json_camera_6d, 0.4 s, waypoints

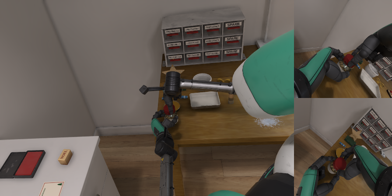R 96 37 1030, 14 77 62, -3 -62 78, 37, tips 13 18 124, 25 71 125, 7 69 125, -11 43 56, -22 42 51. L 95 76 1047, 58 -36 72, 81 27 -52, 46, tips 16 -17 124, 23 -79 126, 5 -79 125, -10 -43 56, -22 -42 51. Camera 771, -16 -77 -62
{"right": {"position": [0.096, 0.037, 1.030], "rotation": [-0.989, 0.129, 0.068, -0.027, -0.623, 0.781], "gripper": 0.037, "thumb": [0.013, 0.018, 0.124], "index": [0.025, 0.071, 0.125], "middle": [0.007, 0.069, 0.125], "ring": [-0.011, 0.043, 0.056], "little": [-0.022, 0.042, 0.051]}, "left": {"position": [0.095, 0.076, 1.047], "rotation": [0.002, -0.893, -0.451, 0.811, 0.265, -0.521], "gripper": 0.046, "thumb": [0.016, -0.017, 0.124], "index": [0.023, -0.079, 0.126], "middle": [0.005, -0.079, 0.125], "ring": [-0.010, -0.043, 0.056], "little": [-0.022, -0.042, 0.051]}}

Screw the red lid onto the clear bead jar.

{"right": {"position": [0.096, 0.040, 1.031], "rotation": [-0.916, -0.122, 0.382, 0.369, -0.631, 0.683], "gripper": 0.023, "thumb": [0.023, 0.064, 0.105], "index": [0.021, 0.046, 0.116], "middle": [0.006, 0.049, 0.116], "ring": [-0.011, 0.044, 0.055], "little": [-0.022, 0.042, 0.051]}, "left": {"position": [0.097, 0.077, 1.047], "rotation": [0.002, -0.892, -0.451, 0.810, 0.266, -0.522], "gripper": 0.031, "thumb": [0.020, -0.065, 0.105], "index": [0.021, -0.051, 0.119], "middle": [0.005, -0.052, 0.116], "ring": [-0.010, -0.043, 0.056], "little": [-0.021, -0.041, 0.052]}}
